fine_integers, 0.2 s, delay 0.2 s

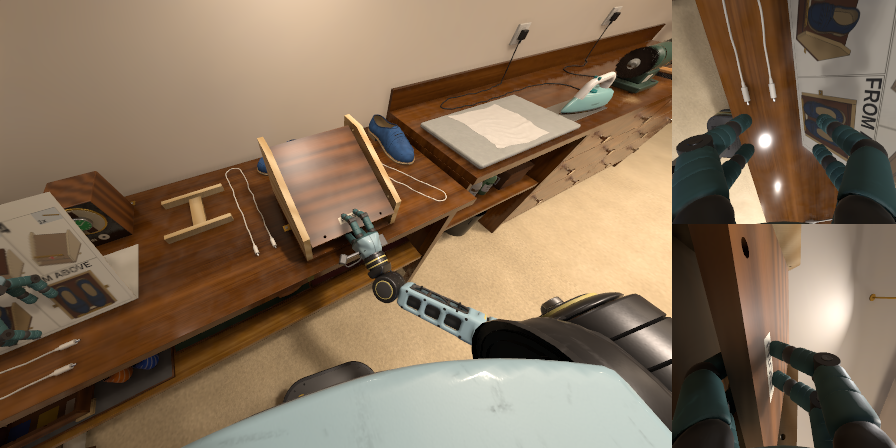R 496 -174 113, 94 17 29, -29 -7 96, 10, tips 19 -34 131, 19 -8 124, -19 -8 125, -19 -34 131. L 414 524 128, 0 0 -100, 100 4 0, 66, tips 19 41 131, 19 -41 131, -19 -42 131, -19 41 131. Base. Camera 122 -20 592, 58 -18 -80, -29 -96 0
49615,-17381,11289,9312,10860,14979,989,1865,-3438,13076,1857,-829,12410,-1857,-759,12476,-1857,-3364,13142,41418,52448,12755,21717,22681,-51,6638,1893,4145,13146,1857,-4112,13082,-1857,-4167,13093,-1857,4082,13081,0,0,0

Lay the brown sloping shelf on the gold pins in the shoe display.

49666,-17359,10854,9281,10842,15031,6457,1866,-5264,13080,1857,3943,12849,-1857,3968,12857,-1857,-5178,13145,41539,52430,12734,21723,22690,-53,6662,1890,4144,13150,1857,-4138,13083,-1857,-4155,13098,-1857,4113,13081,5,-8,0
